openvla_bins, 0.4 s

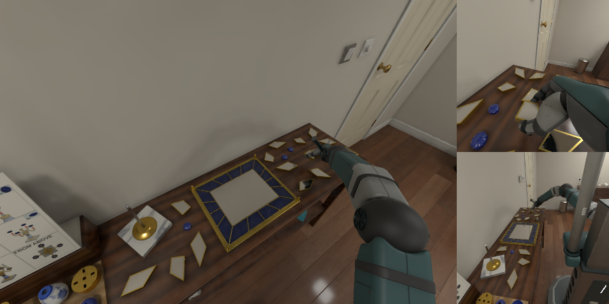R 400 8 888, -35 24 91, 83 -36 42, 26, tips 15 17 124, 15 73 125, 6 45 63. Base. Head 57 46. Camera 1514, 0 -70 -72

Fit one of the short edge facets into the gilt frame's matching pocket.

128 128 128 128 128 128 30 128 128 128 128 128 128 128 128 128 24 128 127 128 128
